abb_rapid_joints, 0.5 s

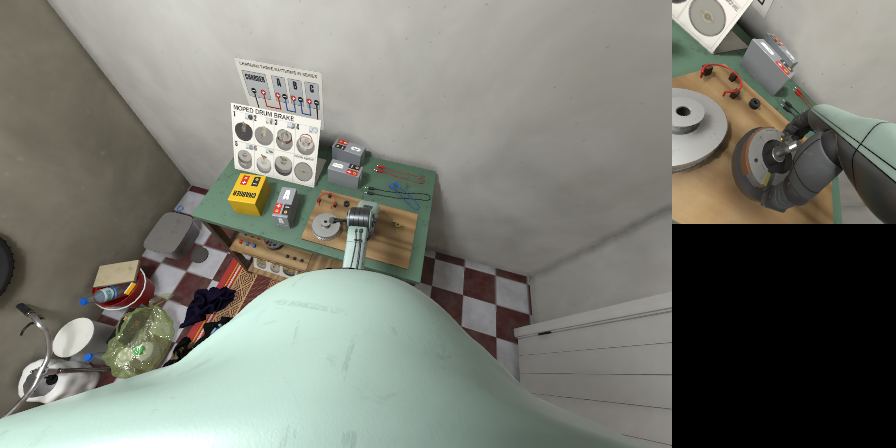R joints 6 5 96 -10 -64 6, 610 -73 72, -2 -10 -99, 98 -22 1, 91, tips 20 3 149, 30 116 150, 9 112 150, -13 52 68. Torso joints 761. Camera 98 4 928, 51 3 -86, 7 -100 0
MoveAbsJ [5.8,4.5,96.2,-9.8,-64.3,6.4], vmax, fine, tool0;
g_MoveTo 91.4;
Set_thumb [19.9,3.4,149.2];
Set_index [30.3,115.7,150.2];
Set_middle [8.7,112.2,150.1];
Set_ring [-13.3,52.1,67.6];
Set_torso [760.9];

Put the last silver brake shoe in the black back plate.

MoveAbsJ [5.1,4.5,95.6,-10.4,-63.7,7.3], vmax, fine, tool0;
g_MoveTo 76.6;
Set_thumb [20.2,18.7,149.7];
Set_index [29.5,102.7,151.5];
Set_middle [9.1,109.0,150.0];
Set_ring [-13.3,52.2,67.6];
